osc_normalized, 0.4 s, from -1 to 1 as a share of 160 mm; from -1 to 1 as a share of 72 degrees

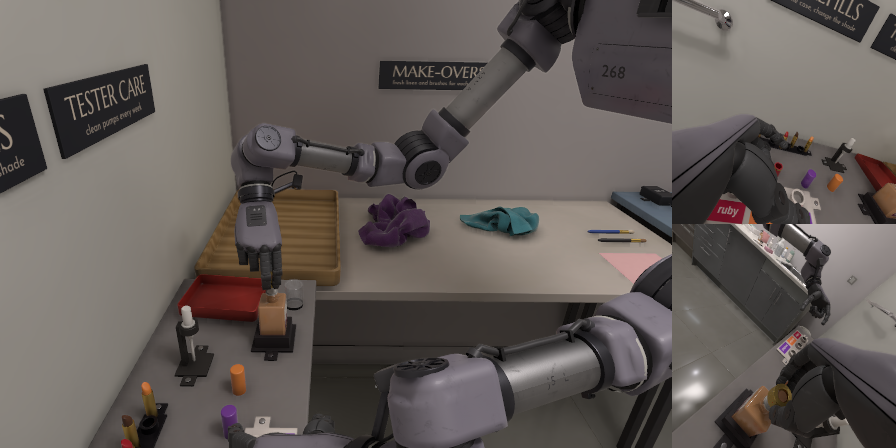R 537 -297 144, 0 0 -100, 21 98 0, 23, tips 15 27 124, 22 66 125, 5 65 126, -12 43 56, -28 40 51. L 623 26 147, -11 -81 -58, -99 14 0, 54, tips 15 0 124, 25 -93 126, 5 -43 74, -11 -40 66, -27 -38 59. Base. Camera 710 364 574, -38 -82 -43, -91 41 2

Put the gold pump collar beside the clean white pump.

[0.215, 0.021, 0.090, -0.002, 0.002, -0.215, 0.82, 0.000, 0.000, 0.000, 0.000, 0.000, 0.000, 0.000, 0.000, 0.000, 0.000, 0.000, 0.000, 0.000, 0.000, 0.000, 0.000, 0.000, 0.000, 0.000, 0.000, 0.000, -0.12, 0.000, 0.000, 0.000, 0.000, 0.000, 0.000, 0.000, 0.000, 0.000, 0.000, 0.000, 0.000, 0.000, 0.000, 0.000, 0.000, 0.000, 0.000]
